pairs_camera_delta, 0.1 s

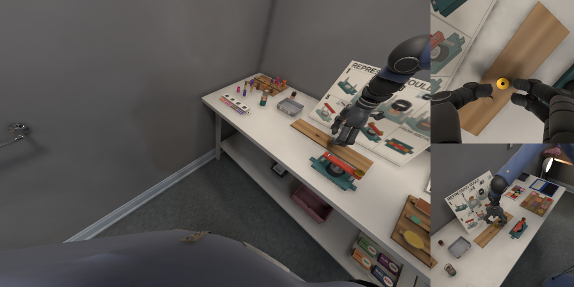R 554 -29 667, 1 63 77, -35 73 -59, 33, tips 0 -29 159, 15 27 160, -15 27 160. Base. Camera 545, -1 -63 -77

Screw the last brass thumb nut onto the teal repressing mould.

position x=+0 y=+4 z=+4 rotation rx=+0.0 ry=-0.1 rz=+0.2 grip=+1 thumb thumb_x=+0 thumb_y=-1 thumb_z=+0 index index_x=+0 index_y=+0 index_z=+0 middle middle_x=+0 middle_y=+0 middle_z=+0 | base forward=+0 left=+0 turn_left=+0.0
